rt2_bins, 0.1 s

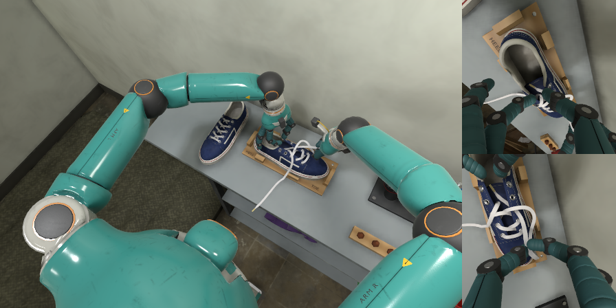R 576 -94 907, 24 24 -94, 96 -19 20, 14, tips 0 -16 146, 12 -8 134, -12 37 146. L 542 33 904, 0 -19 -98, 86 -50 10, 38, tips 0 13 145, 12 -73 146, -12 -11 146. Base. Camera 144 -131 1693, 31 31 -90, 54 -84 -10

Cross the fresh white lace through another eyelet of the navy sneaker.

0 126 128 128 127 132 120 228 128 128 128 128 128 128 128 128 128 128 128 128 128 128 128 179 128 128 128 128 128 128 128 128 128 128 128 128
